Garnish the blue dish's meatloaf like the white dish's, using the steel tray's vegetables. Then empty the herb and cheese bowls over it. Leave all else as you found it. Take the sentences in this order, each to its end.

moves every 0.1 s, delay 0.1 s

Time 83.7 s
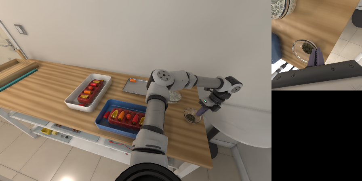C543 R596638343467594492591534523004e528569333 E516543

R491457500500500499500
R482461500500500497500
R468472501501500495500
R457483502501500494500
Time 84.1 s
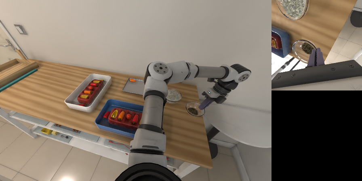C543 R593622344469595493592532524004e522561332 E516543

R450493502502500493500
R448496502502500493500
R448498502501500493500
R448498502501500493500
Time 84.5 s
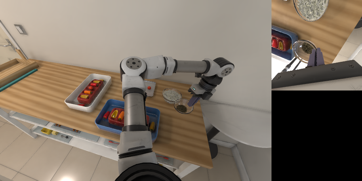C543 R575617344479598496595522524004e498557331 E516543

R448499502501500493500
R448498502502500493500
R449498502502500493500
R449497502502500492500
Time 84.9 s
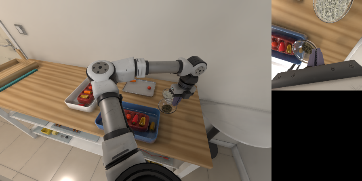C543 R554617345489599498596511524004e473557325 E516543

R449498502501500493500
R449497502501500493500
R449498502501500493500
R451498502502500493500
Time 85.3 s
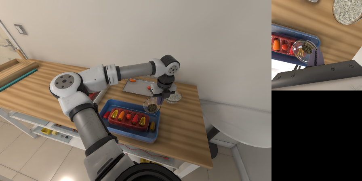C543 R533616346500600501597500524004e450562311 E516543

R460498502502500494500
R471498501501500496500
R485499501
hold
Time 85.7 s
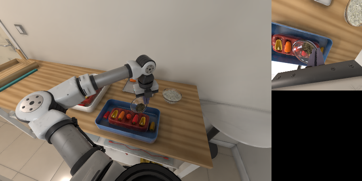C543 R516615347509600503597491524004e436567297 E516543

hold
hold
hold
hold
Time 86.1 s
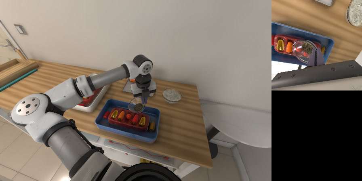C543 R515615347509600503597491524004e435567296 E516543

R493497500502499493500
R486495500504499485500
R480493500505500481500
R480492501505500480500
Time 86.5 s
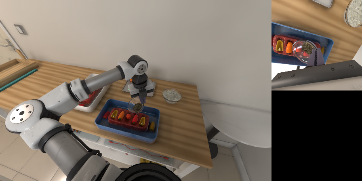C543 R512614347518598505595482525004e430572290 E516543

R480492501504500480500
R479493501504500480500
R479493501505500481500
R478493501505500481500
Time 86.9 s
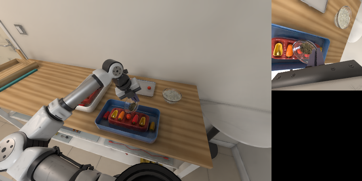C543 R505612347541591511588458523004e423588274 E516543

R477492501505500481500e498537469
R476493501505500480500e501535471
R477493500505500481500e504536475
R479494500505500481500e508536480
